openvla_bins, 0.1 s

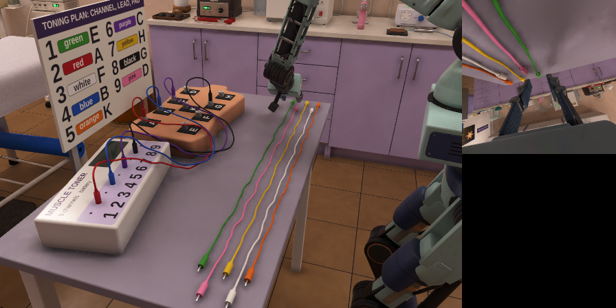R 209 -199 1380, 27 11 96, -95 -15 28, 40. Base. Camera 549, -1 -87 -49

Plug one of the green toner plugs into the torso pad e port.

131 128 137 128 128 128 36 128 128 128
